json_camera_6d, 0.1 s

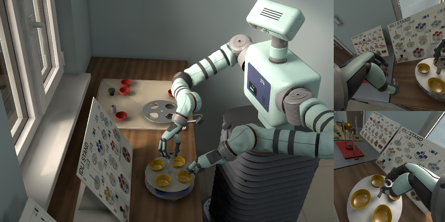R 17 160 1350, 11 96 25, -91 19 -36, 19, tips 13 24 104, 18 55 105, 3 56 105. L 101 190 1184, -26 57 78, 86 -23 45, 26, tips 14 -13 91, 13 -66 91, 5 -36 62. Base. Camera 1070, 5 -81 -58
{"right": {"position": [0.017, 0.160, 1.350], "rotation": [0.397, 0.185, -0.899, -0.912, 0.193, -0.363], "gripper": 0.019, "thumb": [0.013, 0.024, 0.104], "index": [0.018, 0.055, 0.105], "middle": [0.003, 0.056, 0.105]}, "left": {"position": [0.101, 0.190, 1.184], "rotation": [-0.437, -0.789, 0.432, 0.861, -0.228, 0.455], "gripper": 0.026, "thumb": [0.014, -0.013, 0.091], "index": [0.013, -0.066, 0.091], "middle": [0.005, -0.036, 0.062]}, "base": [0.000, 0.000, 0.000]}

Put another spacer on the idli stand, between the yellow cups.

{"right": {"position": [0.017, 0.181, 1.364], "rotation": [0.397, 0.185, -0.899, -0.912, 0.193, -0.363], "gripper": 0.004, "thumb": [0.013, 0.031, 0.103], "index": [0.018, 0.052, 0.104], "middle": [0.003, 0.053, 0.104]}, "left": {"position": [0.100, 0.190, 1.184], "rotation": [-0.437, -0.789, 0.432, 0.861, -0.228, 0.455], "gripper": 0.026, "thumb": [0.014, -0.013, 0.091], "index": [0.013, -0.067, 0.091], "middle": [0.005, -0.037, 0.061]}, "base": [0.000, 0.000, 0.000]}
